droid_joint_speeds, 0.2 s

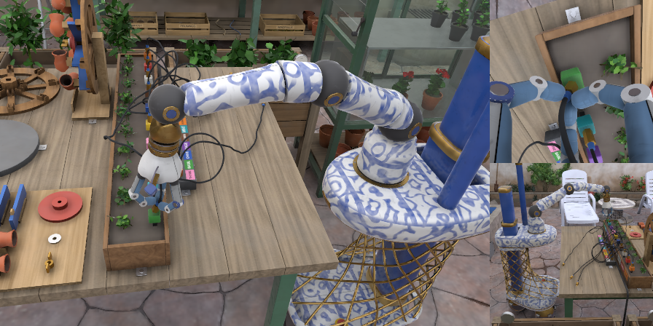R joints -20 55 -22 46 20 73 50, 693 135 134, 14 4 -99, 69 -72 6, 6, tips 0 -16 133, 7 5 128, -9 2 128. Torso joints 491. Base. Camera 701 807 805, -22 -74 -63, -97 21 9

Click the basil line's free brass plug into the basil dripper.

[-0.05, -0.03, 0.00, 0.05, -0.01, -0.02, 0.04, 0.85, 0.000, 0.000, 0.000, 0.000, 0.000, 0.000, 0.000, 0.000, 0.000, 0.000, 0.000, 0.000, 0.00]
